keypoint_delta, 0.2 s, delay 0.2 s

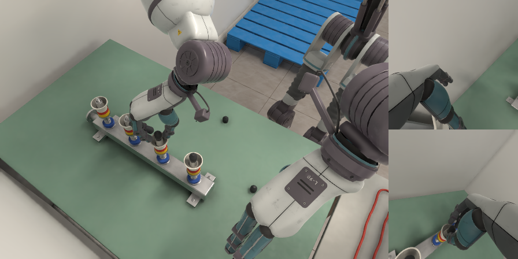R -105 603 391, 0 100 1, -100 0 3, 23, tips 21 35 153, 34 78 154, 8 78 154. L 112 471 133, 0 100 0, 77 0 64, 119, tips 21 13 152, 30 -130 154, 6 -130 154. Base. Camera 794, -1 83 55, 100 2 0

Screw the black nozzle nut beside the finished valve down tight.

R500500500489499534511500462t500501500i500502500m501502501 L500501500499499500499500500 B500500500
